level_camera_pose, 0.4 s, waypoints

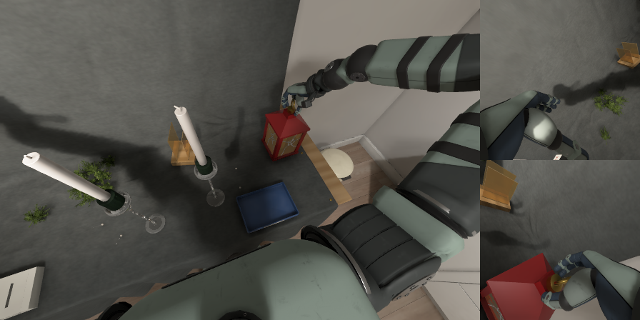R 179 452 481, 0 100 -2, -55 2 83, 39, tips 13 13 105, 20 65 105, 5 65 105, -8 34 55. L -643 166 88, 0 100 0, 15 0 -99, 81, tips 13 10 103, 18 -89 104, 3 -90 105, -11 -90 102. Base. Head -20 59. Camera 687, 0 86 51, 100 0 0
R545613370500600498445502583039t500500500i500500500m500500500r500500500 L339542272500600500515500401081t500500500i500500500m500500500r500500500 B500500500 E500500

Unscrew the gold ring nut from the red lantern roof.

R545613371500600499530501596039r500500499
